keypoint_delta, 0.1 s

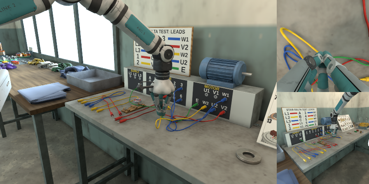R 95 354 817, -1 100 0, 58 1 82, 1, tips 0 -7 150, 8 -2 151, 6 8 152, -5 7 151, -9 -2 151. Camera 403, 0 31 95, 100 1 0

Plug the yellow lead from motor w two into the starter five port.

R500498500489499485510500514t500521488i473508483m483476483r516477483l527508483
